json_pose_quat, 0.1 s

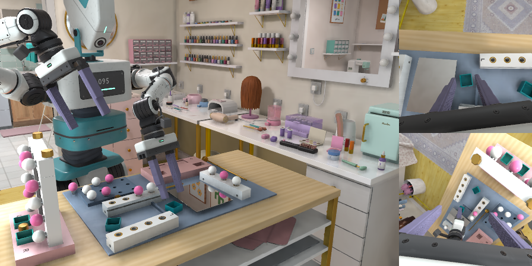R 508 -305 307, 36 25 -90, -91 -12 -39, 128. L 619 -114 67, 42 -1 -91, -4 -100 0, 51. Base. Camera 1273 -780 503, -61 74 -27, 77 64 1
{"right": {"position": [0.508, -0.305, 0.307], "rotation": [0.215, -0.745, 0.629, -0.059], "gripper": 0.128}, "left": {"position": [0.619, -0.114, 0.067], "rotation": [0.003, 0.976, -0.019, 0.215], "gripper": 0.051}, "base": [0.000, 0.000, 0.000]}

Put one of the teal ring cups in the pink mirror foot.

{"right": {"rotation": [0.216, -0.745, 0.629, -0.058]}, "left": {"position": [0.620, -0.113, 0.067], "rotation": [0.003, 0.976, -0.019, 0.217]}}
